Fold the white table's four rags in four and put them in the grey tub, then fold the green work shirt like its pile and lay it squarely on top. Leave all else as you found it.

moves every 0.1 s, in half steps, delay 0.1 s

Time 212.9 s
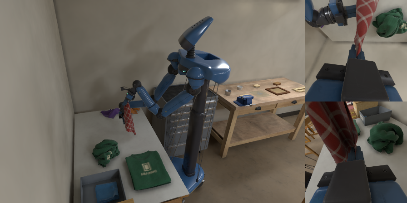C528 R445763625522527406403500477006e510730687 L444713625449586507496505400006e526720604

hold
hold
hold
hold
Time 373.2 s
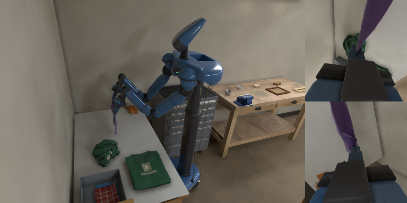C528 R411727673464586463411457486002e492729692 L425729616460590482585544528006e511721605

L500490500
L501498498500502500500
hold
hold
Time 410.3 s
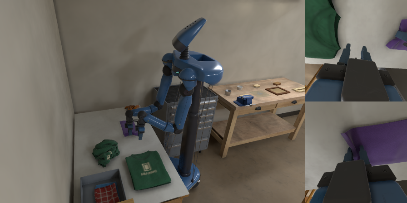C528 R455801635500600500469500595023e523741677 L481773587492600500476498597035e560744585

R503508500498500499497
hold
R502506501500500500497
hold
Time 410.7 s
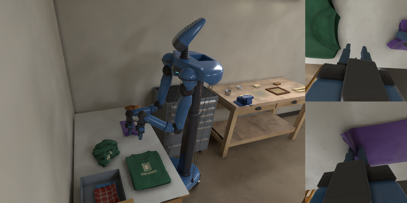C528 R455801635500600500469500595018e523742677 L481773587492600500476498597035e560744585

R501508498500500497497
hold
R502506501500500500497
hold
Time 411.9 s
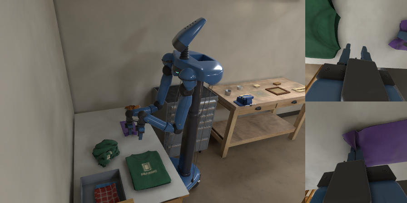C528 R455801635500600501469499595006e522741677 L481773587492600500476498597035e560744585

R498506509500500500507
R498508512
R500508510
R500508510
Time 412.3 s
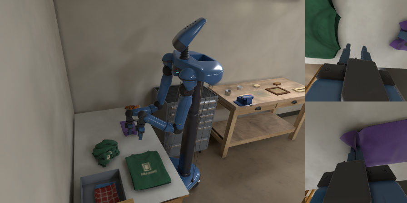C528 R454801636500600500468500595006e523742677 L482773587492600500476498597035e560744585

R500506510
R500508510
R498508509
R498508509
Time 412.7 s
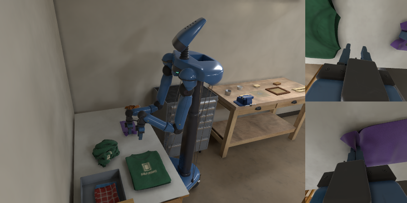C528 R454801638500600500468500595006e523742678 L482773587492600500476498597035e560744585

R500508510
R498508512
hold
R499508507
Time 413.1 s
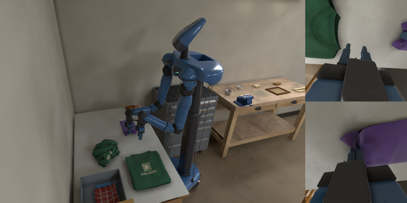C528 R453801639500600500469500595006e523742678 L482773587492600500476498597035e560744585

hold
hold
hold
R500508503501500498504
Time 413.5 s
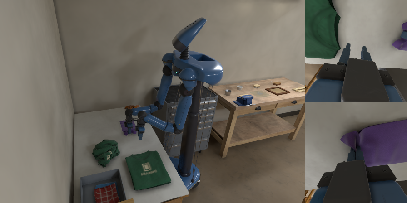C528 R453801640500600500468500595006e523742678 L482773587492600500476498597035e560744585

hold
hold
hold
hold
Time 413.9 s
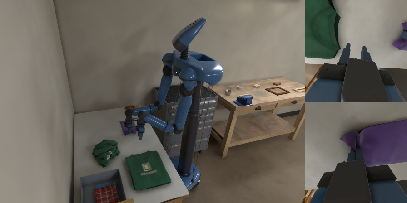C528 R453801640500600501468499595006e523742678 L482773587492600500476498597035e560744585

hold
hold
hold
R500486510
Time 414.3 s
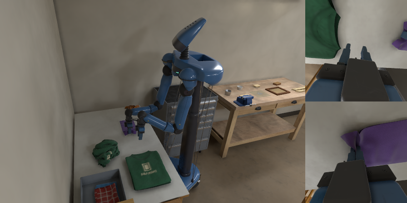C528 R453801640500600501468499595006e523742678 L482773587492600500476498597035e560744585

R499472520498500499500
R498464524
R498464522
R500476513
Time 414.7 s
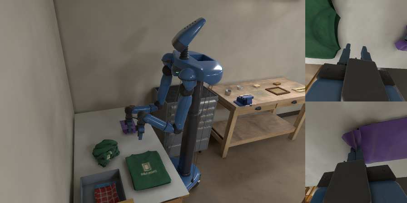C528 R453796643500600500468500595006e524742680 L481773587492600500476498597035e560744585

hold
R500500500
hold
hold
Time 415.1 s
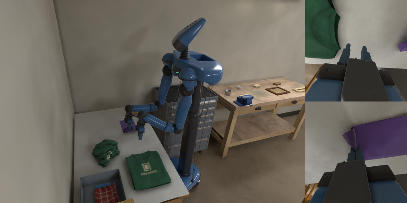C528 R453793645501600500468500595006e524742680 L481773587492600500476498597035e560744585

hold
hold
hold
hold
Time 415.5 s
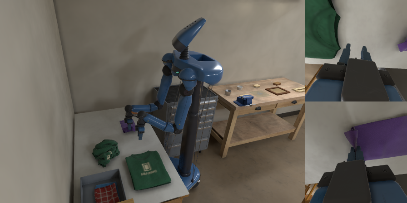C528 R453793645501600500468500595006e524742680 L481773587492600500476498597035e560744585

hold
hold
hold
hold
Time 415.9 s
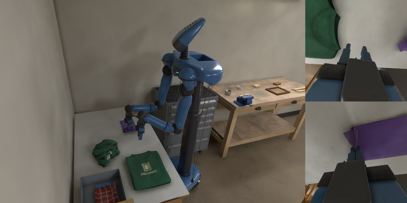C528 R453793645501600500468500595006e524742680 L481773587492600500476498597035e560744585

hold
hold
hold
hold
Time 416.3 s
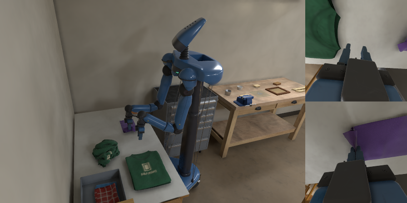C528 R453793645501600500468500595006e524742680 L481773587492600500476498597035e560744585

hold
hold
hold
hold
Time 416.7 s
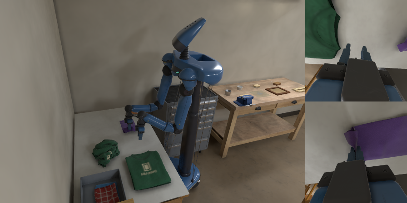C528 R453793645501600500468500595006e524742680 L481773587492600500476498597035e560744585

hold
hold
hold
hold
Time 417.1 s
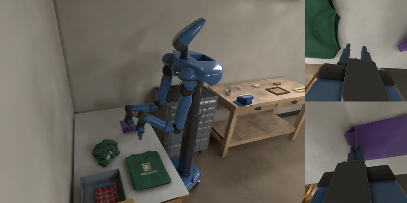C528 R453793645501600500468500595006e524742680 L481773587492600500476498597035e560744585

hold
hold
hold
hold
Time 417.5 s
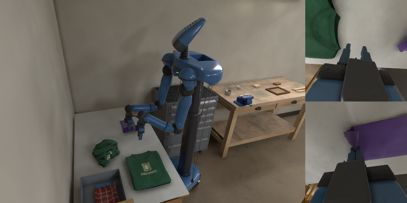C528 R453793645501600500468500595006e524742680 L481773587492600500476498597035e560744585

hold
hold
hold
hold
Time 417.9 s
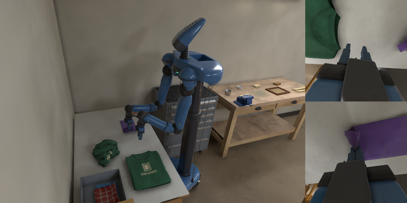C528 R453793645501600500468500595006e524742680 L481773587492600500476498597035e560744585

hold
hold
hold
hold
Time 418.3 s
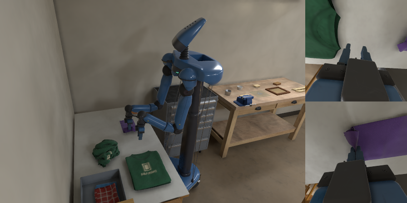C528 R453793645501600500468500595006e524742680 L481773587492600500476498597035e560744585

hold
hold
hold
hold
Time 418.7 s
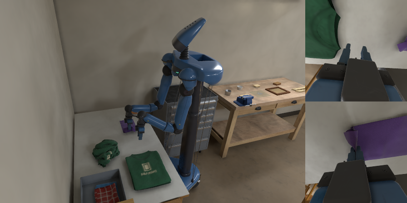C528 R453793645501600500468500595006e524742680 L481773587492600500476498597035e560744585

hold
hold
hold
hold
